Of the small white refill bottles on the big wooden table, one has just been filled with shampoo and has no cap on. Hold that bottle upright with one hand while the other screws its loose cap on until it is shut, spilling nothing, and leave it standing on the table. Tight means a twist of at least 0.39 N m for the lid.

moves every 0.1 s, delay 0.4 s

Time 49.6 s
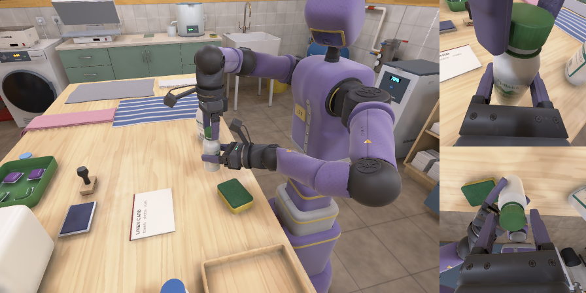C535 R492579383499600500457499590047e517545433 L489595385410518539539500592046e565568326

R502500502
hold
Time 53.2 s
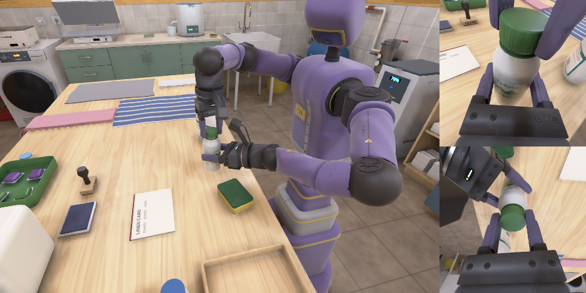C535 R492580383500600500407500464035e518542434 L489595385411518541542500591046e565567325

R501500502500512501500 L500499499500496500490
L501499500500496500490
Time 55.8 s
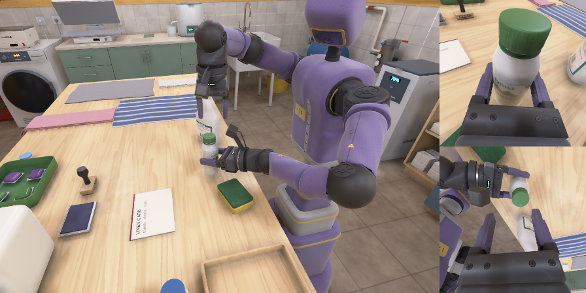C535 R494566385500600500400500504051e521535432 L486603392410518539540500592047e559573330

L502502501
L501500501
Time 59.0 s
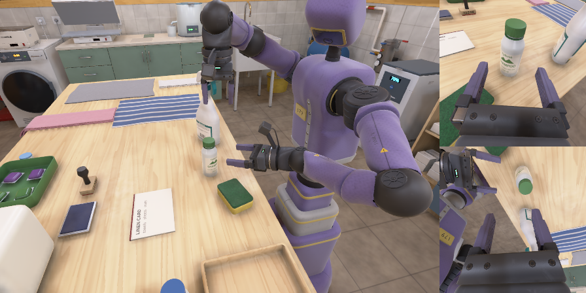C535 R497559388500600500400500504051e523531435 L507598386410518539540500592068e576571323

hold
hold
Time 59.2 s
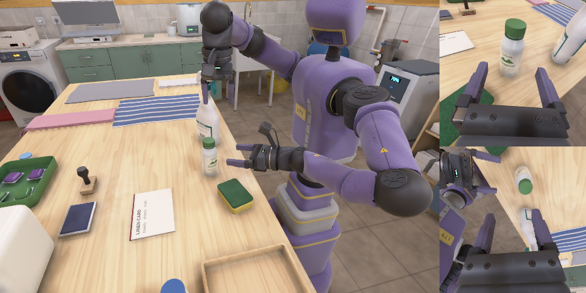C535 R497559388500600500400500504051e523531435 L507598386410518539540500592068e576571323

hold
hold
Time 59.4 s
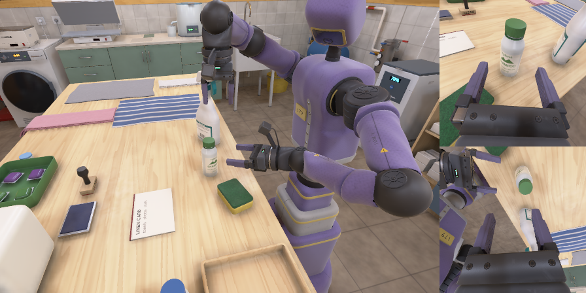C535 R497559388500600500400500504051e523531435 L507598386410518539540500592068e576571323

hold
hold
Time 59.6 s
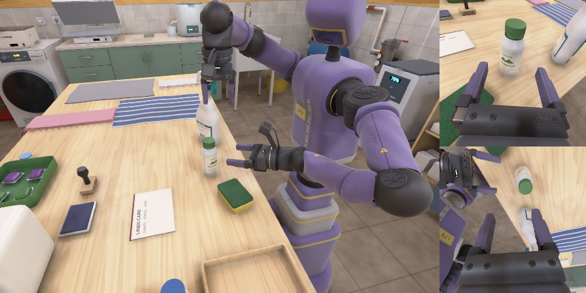C535 R497559388500600500400500504051e523531435 L507598386410518539540500592068e576571323

done
